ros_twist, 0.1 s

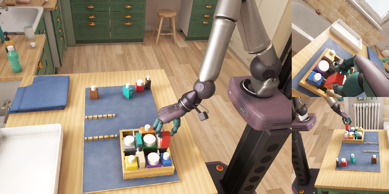R 478 120 168, 1 0 -100, 100 -3 1, 28, tips 15 25 124, 24 68 125, 6 68 125, -10 42 56, -22 42 51. Base. Camera 707 745 872, -17 -76 -63, -98 17 6

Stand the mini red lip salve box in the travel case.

twist: {linear: {x: -0.004, y: 0.002, z: -0.049}, angular: {x: 0.00, y: 0.00, z: 0.00}}
gripper: {position: 0.013}
thumb: {thumb_x: 0.000, thumb_y: 0.000, thumb_z: 0.000}
index: {index_x: 0.000, index_y: 0.000, index_z: 0.000}
middle: {middle_x: 0.000, middle_y: 0.000, middle_z: 0.000}
ring: {ring_x: 0.000, ring_y: 0.000, ring_z: 0.000}
little: {little_x: 0.000, little_y: 0.000, little_z: 0.000}
cmd_vel: {linear: {x: 0.000, y: 0.000}, angular: {z: 0.00}}
